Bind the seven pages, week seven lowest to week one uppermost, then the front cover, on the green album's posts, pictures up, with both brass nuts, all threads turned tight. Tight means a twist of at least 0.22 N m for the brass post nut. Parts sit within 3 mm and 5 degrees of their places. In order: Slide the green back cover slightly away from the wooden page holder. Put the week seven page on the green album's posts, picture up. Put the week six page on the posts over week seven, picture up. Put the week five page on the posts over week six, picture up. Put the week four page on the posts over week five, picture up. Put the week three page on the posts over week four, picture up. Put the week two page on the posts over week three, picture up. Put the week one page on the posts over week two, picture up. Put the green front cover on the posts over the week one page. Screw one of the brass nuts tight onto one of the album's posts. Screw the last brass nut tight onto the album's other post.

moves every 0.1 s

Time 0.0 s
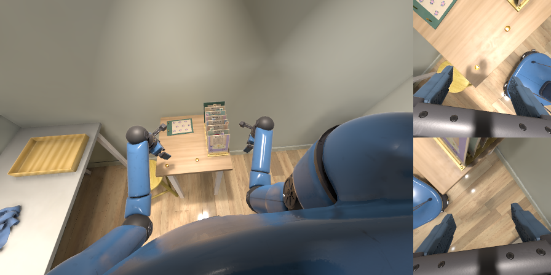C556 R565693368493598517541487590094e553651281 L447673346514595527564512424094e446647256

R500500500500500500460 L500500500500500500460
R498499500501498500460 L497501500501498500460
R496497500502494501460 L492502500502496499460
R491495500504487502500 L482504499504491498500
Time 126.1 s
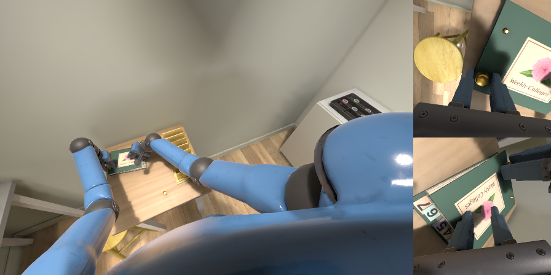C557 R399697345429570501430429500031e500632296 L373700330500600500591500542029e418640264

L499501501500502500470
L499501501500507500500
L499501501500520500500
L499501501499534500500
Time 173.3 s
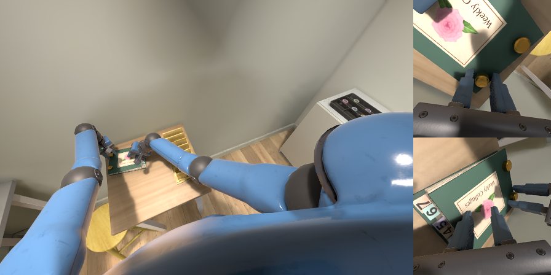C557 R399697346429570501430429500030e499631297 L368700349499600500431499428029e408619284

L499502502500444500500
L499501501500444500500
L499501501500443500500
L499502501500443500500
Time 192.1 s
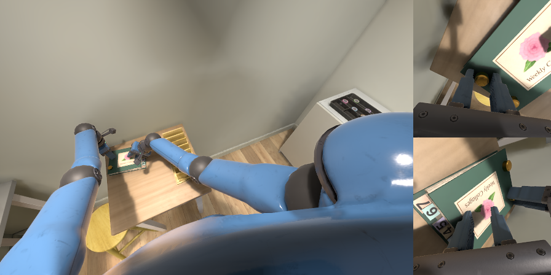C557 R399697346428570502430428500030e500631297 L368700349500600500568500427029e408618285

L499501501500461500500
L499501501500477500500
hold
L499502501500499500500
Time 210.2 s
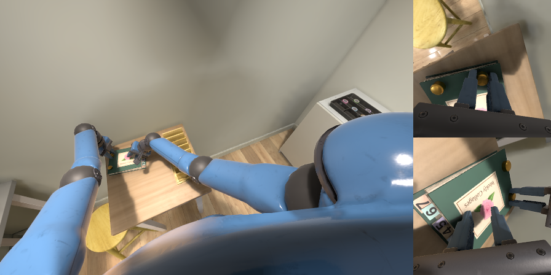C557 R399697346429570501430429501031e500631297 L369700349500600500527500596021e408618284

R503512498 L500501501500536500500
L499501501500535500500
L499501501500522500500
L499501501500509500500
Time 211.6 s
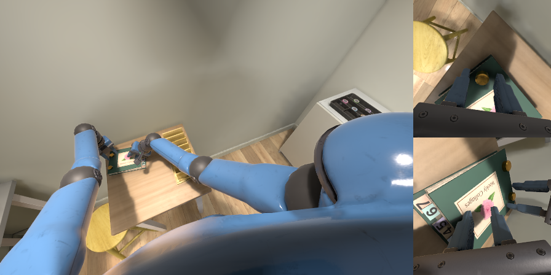C557 R399697346428569501431428501030e500631297 L369700350500600500562500578041e408619284

R502506498 L499493501
R502501498 L498489500500500500500
R504495497 L494488499502498502500
R507488495499499499500 L489490496505496504500
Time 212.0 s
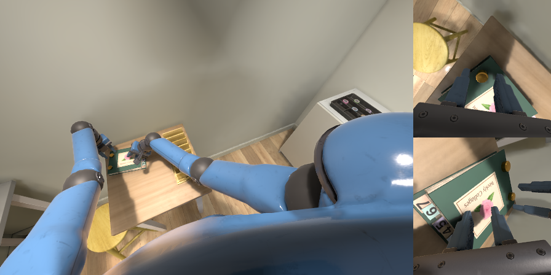C557 R400696345429570501430429501032e502633295 L368696349499600502561499579041e410622281

R511480492 L482492491509494506500
R518477489 L476496486513492508500
R524478485499499501500 L475497482515491510500
R527477483 L475493478516490511500
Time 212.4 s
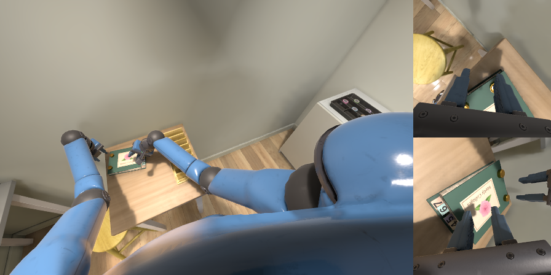C557 R406688341429570500430429501032e510641289 L359694345489598516554492584041e413635268

R529477483500500500500 L477488474516490512500
R531477482 L481483470516490512500
R530479483 L485479469515490511500
R527482484500501499500 L490477471513491510500
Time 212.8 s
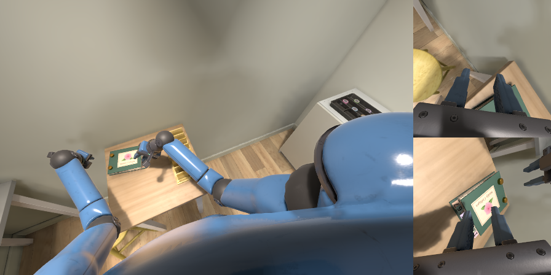C557 R420677332429570500430429501032e522649280 L349686331466586538542477588041e421647250

R521486488 L494480476510493508500
R514491492 L496487484506496506500
R508496496 L497493492503498504500
hold
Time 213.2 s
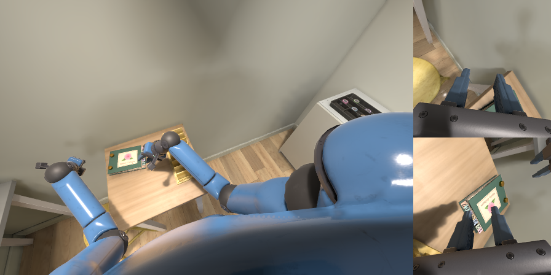C557 R427673328429571501429429501032e526651277 L347680324456578544538471588041e427651242

R500500500500500500500
hold
hold
hold
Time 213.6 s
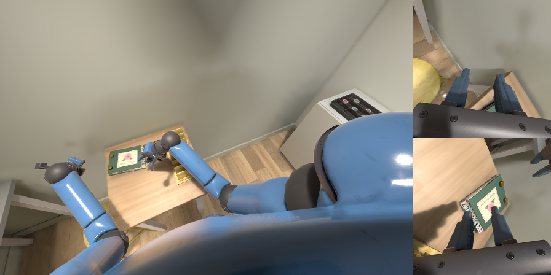C557 R427672328429571501429429501032e527651276 L347680323456578544538471588041e427651241

L501500499
L501499499
L501499499
hold
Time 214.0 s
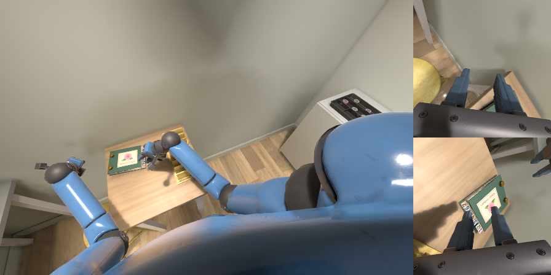C557 R427672328429571501429429501032e527651276 L347679323456578544538471588041e427652241

hold
hold
hold
hold
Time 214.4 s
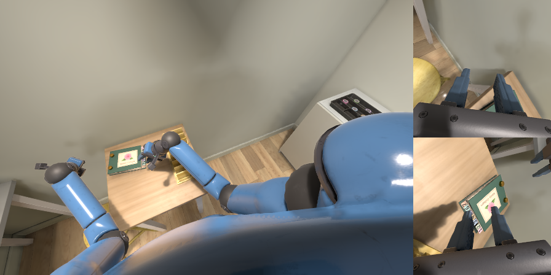C557 R427672328429571501429429501032e527651276 L347679323456578544538471588041e427652241

hold
hold
hold
hold
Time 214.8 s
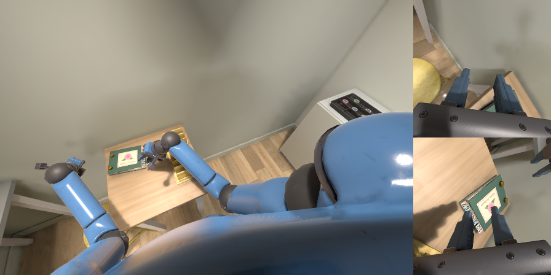C557 R427672328429571501429429501032e527651276 L347679323456578544538471588041e427652241

done
